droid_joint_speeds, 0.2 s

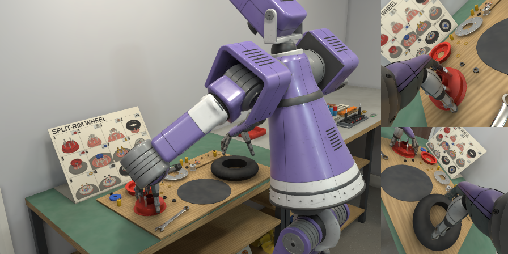R joints 51 70 -74 131 30 -48 45, 346 -179 114, 0 0 -100, 87 50 0, 96, tips 15 -12 123, 21 106 124, 4 106 125, -13 107 122. L joints 42 59 -66 107 24 -42 49, 417 223 27, 0 0 -100, -96 26 0, 96, tips 15 12 123, 21 -107 124, 4 -105 125, -13 -101 122. Torso joints 516. Base. Camera -591 967 709, 69 -65 -31, -70 -71 -5

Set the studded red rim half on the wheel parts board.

[0.00, 0.00, 0.00, 0.00, 0.00, 0.00, 0.00, 0.00, 0.000, 0.000, 0.000, 0.000, 0.000, 0.000, 0.000, 0.000, 0.000, 0.000, 0.000, 0.000, 0.01, 0.00, 0.00, 0.00, 0.02, -0.01, -0.01, 0.09, -0.004, -0.014, 0.003, -0.004, 0.009, 0.007, 0.000, 0.005, 0.003, 0.000, 0.000, 0.000, 0.000, 0.000, 0.000, 0.00]
